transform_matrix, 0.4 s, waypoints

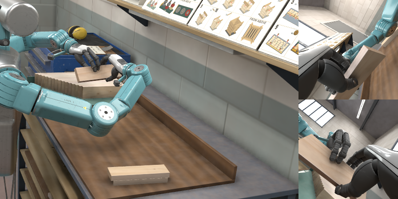R 521 58 213, -19 77 -61, -15 60 79, 53, tips 14 12 124, 21 80 126, 3 80 125. L 471 60 221, 48 -48 -74, -17 77 -61, 13, tips 16 -30 124, 21 -58 125, 4 -59 125. Base. Camera -123 -1660 696, 42 85 -31, 90 -42 10
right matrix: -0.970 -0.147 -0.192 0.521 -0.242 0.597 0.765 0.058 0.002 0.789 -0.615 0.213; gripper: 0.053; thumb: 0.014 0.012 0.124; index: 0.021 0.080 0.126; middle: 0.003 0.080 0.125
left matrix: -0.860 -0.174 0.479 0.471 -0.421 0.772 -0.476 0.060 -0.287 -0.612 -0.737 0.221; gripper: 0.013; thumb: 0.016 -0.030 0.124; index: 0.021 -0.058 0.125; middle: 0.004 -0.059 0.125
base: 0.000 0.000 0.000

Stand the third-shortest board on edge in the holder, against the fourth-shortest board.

right matrix: -0.970 -0.148 -0.192 0.526 -0.242 0.612 0.753 0.034 0.006 0.777 -0.629 0.224; gripper: 0.060; thumb: 0.015 0.009 0.124; index: 0.021 0.084 0.126; middle: 0.003 0.085 0.125
left gripper: 0.000; thumb: 0.016 -0.047 0.119; index: 0.020 -0.047 0.121; middle: 0.004 -0.053 0.123
